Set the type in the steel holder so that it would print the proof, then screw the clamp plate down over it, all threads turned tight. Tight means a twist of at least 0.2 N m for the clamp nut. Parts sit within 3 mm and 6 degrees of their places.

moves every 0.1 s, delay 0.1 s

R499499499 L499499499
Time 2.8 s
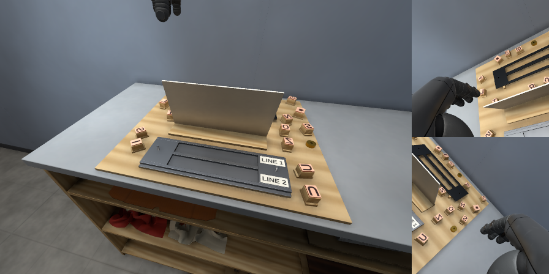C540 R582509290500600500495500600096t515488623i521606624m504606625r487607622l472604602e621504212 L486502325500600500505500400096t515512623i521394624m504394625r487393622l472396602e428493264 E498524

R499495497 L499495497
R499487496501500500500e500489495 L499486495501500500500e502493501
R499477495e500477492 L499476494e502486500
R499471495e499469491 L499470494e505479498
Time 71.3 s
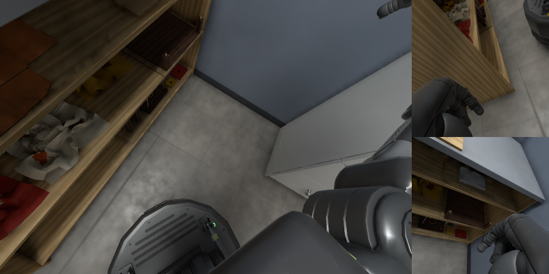C566 R565520316500600500437500578025t515519625i515574625m506543574r490540566l478539560e623535287 L367629104500600500479500402026t515481625i515426626m506456574r490460566l479461560e422569119 E469546

hold
hold
hold
hold
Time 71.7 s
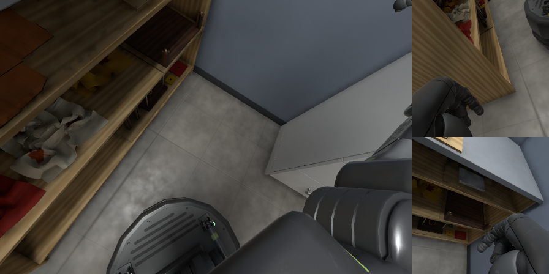C567 R565518315500600500437499578025t515519625i515574625m506543574r490540566l478539560e623534288 L367628104500600500479501402026t515481625i515426626m506456574r490460566l479461560e421569119 E469546

R498510502496499500500
R495520504491498499500
R492534507484497499500
R489543508479498500500
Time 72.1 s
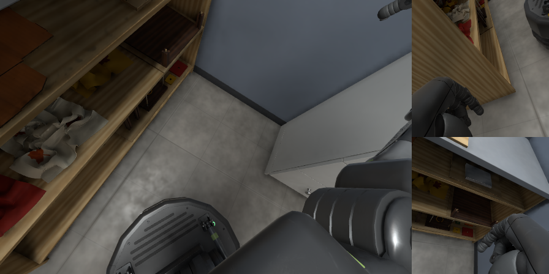C567 R564523315501600492436507576025t515519625i515574625m506543574r490540566l478539560e624535287 L367628104500600500479500402026t515481625i515426626m506456574r490460566l479461560e421569119 E469546

R488552507475500501500
R487555506473502501500
R488556503472504501500
R488557501472506501500
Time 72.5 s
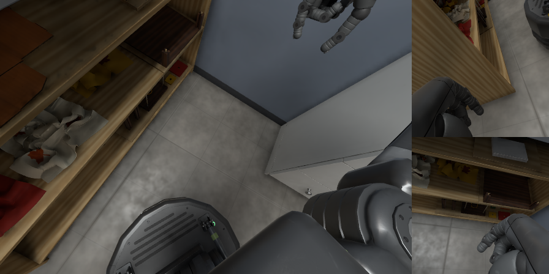C567 R558547316500588452437537568025t515519625i515574625m506543574r490540566l478539560e626537283 L367628104501600500479500402026t515481625i515426626m506456574r490460566l479461560e421569118 E469546

R489558500471509500500
R490558499471512499500
R490557498471514497500
R491558496471515496500
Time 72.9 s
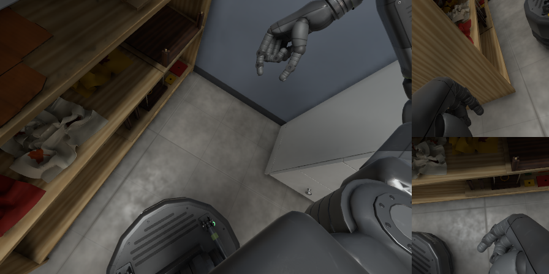C567 R553570315491560421448565555025t515519625i515574625m506543574r490540566l478539560e625540285 L367628104501600500479500402026t515481625i515426626m506456574r490460566l479461560e421569118 E469546

R491558494472516496500
R492559493472517495500
R492559492473518493500
R492558491474519492500e490516511
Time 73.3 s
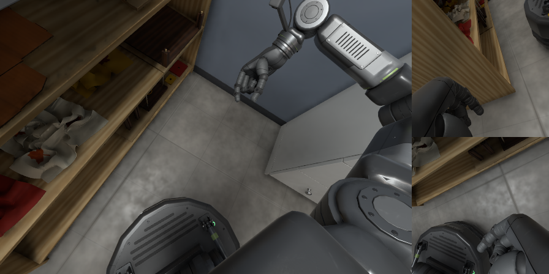C567 R548593311474526407465587534025t515519625i515574625m506543574r490540566l478539560e621547289 L367628104501600500479500402026t515481625i515426626m506456574r490460566l479461560e421569118 E469546

R493557489474519492500
R493556489475519492500
R493558487475520491500 L501499500
R493557486475521491500
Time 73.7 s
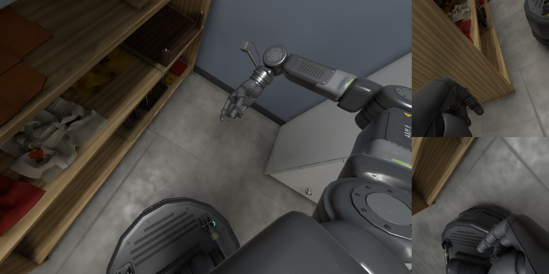C567 R544616307450496414483598506025t515519625i515574625m506543574r490540566l478539560e617556293 L367628104501600500479500402026t515481625i515426626m506456574r490460566l479461560e421569118 E469546

R494555485476521491500
R494555485476521491500
R493555484476521491500
R493556483476522490500
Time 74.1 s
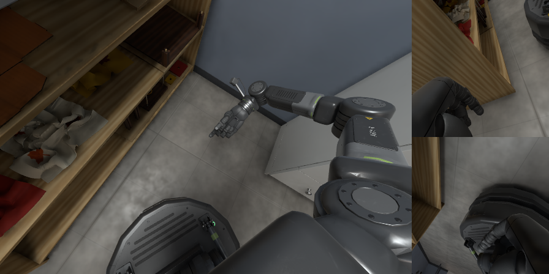C567 R540639302425478438493596474025t515519625i515574625m506543574r490540566l478539560e611569293 L367628104501600500479500402026t515481625i515426626m506456574r490460566l479461560e422569118 E469546

R493554484476523491500e488540485
R494554484476524491500e489545476
R493554483476524491500e489547469
R493554483476525491500e487545465
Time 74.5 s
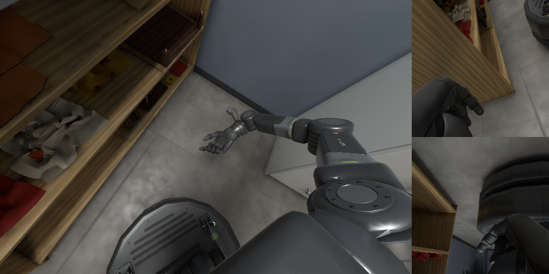C567 R537659297408474470492585449025t515519625i515574625m506543574r490540566l478539560e608583287 L367628104501600500479500402026t515481625i515426626m506456574r490460566l479461560e422569118 E469546

R493554483477526492500e484543462
R493553483477526492500e480541459
R492553484478526492500e476538458
R491553485478527491500e472535459
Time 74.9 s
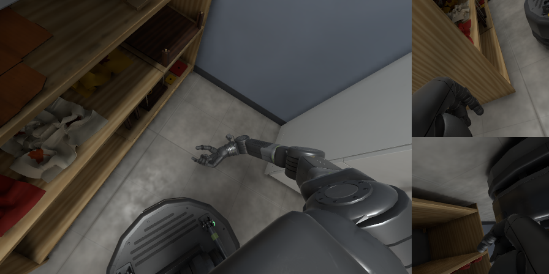C567 R534681292402482512479566428025t515519625i515574625m506543574r490540566l478539560e601601272 L367628104501600500479500402026t515481625i515426626m506456574r490460566l479461560e422569118 E469546

R491552485479528491500e468531461
R491551485480527490500e463526466
R491549486482526490500e461522471
R491546488483525490500e460518479
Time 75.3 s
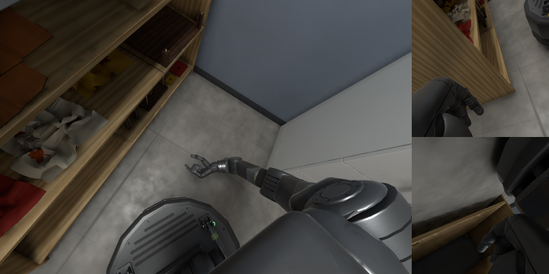C567 R531704288414504551457548423025t515519625i515574625m506543574r490540566l478539560e588614257 L367628104501600500479500402026t515481625i515426626m506456574r490460566l479461560e422569119 E469546

R493537490487520491500e468512487
R495526494491514492500e475507493
R498514497495507495500e487503497
Re495501499
